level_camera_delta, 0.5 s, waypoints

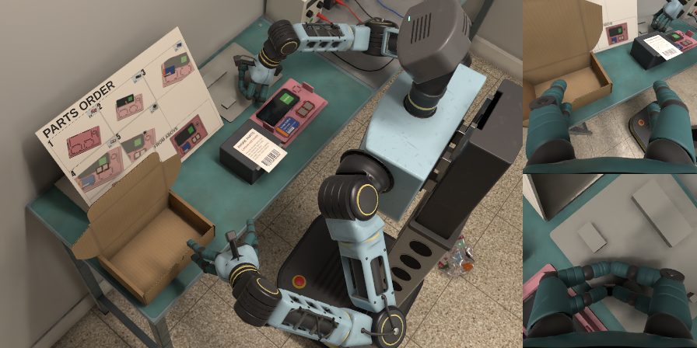R 32 1234 999, -41 91 -9, -21 0 98, 0, tips 19 -6 110, 19 7 109, -19 11 109, -19 -11 109. L -11 1095 484, -30 56 77, 93 -2 38, 112, tips 19 66 131, 19 -66 131, -19 -66 131, -19 66 131. Base. Camera 1247, 5 86 51, 100 -6 0

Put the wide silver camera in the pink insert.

R511463500500493500500t500501498i500498498m500495498r500505498 B500500500
